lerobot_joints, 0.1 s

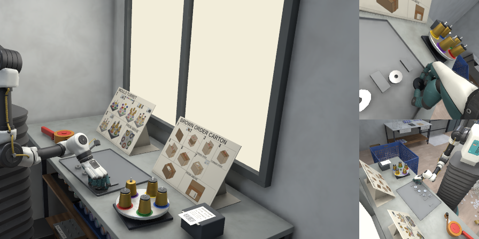R joints -16 10 98 -27 -82 92, 275 -391 0, 0 0 -100, 7 -100 0, 18, tips 17 23 107, 17 68 107, 6 44 70, -10 40 62, -21 40 56. Torso joints 438. Base. Camera -783 -1461 827, 80 51 -31, 56 -83 7
{"j1.pos": -15.6, "j2.pos": 10.2, "j3.pos": 98.1, "j4.pos": -27.3, "j5.pos": -82.4, "j6.pos": 92.4, "grip.pos": 19, "thumb_x.pos": 16.6, "thumb_y.pos": 23.2, "thumb_z.pos": 106.5, "index_x.pos": 17.2, "index_y.pos": 68.2, "index_z.pos": 107.3, "middle_x.pos": 6.4, "middle_y.pos": 43.7, "middle_z.pos": 69.9, "ring_x.pos": -9.9, "ring_y.pos": 40.1, "ring_z.pos": 62.2, "little_x.pos": -20.8, "little_y.pos": 39.5, "little_z.pos": 56.4, "t1.pos": 437.5, "forward.pos": 0.0, "left.pos": 0.0, "turn_left.pos": 0.0}

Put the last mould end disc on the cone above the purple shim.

{"j1.pos": -15.7, "j2.pos": 10.3, "j3.pos": 98.7, "j4.pos": -27.2, "j5.pos": -82.9, "j6.pos": 92.2, "grip.pos": 3, "thumb_x.pos": 17.5, "thumb_y.pos": 29.9, "thumb_z.pos": 104.4, "index_x.pos": 18.2, "index_y.pos": 60.4, "index_z.pos": 105.1, "middle_x.pos": 6.4, "middle_y.pos": 43.7, "middle_z.pos": 66.9, "ring_x.pos": -9.9, "ring_y.pos": 40.0, "ring_z.pos": 59.2, "little_x.pos": -20.9, "little_y.pos": 39.5, "little_z.pos": 55.1, "t1.pos": 437.5, "forward.pos": 0.0, "left.pos": 0.0, "turn_left.pos": 0.0}
